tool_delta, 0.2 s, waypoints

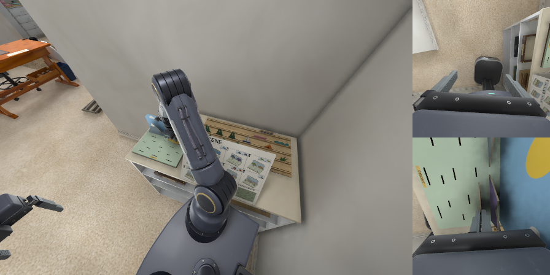R -192 686 528, 2 100 4, 34 -4 94, 2. L -459 436 35, 0 100 0, 53 0 85, 110. Base. Head -58 52. Camera 1588, 0 79 62, 100 0 0

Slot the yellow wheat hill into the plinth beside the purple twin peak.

R501502504500500500498 L500500500 B500500500 E501500
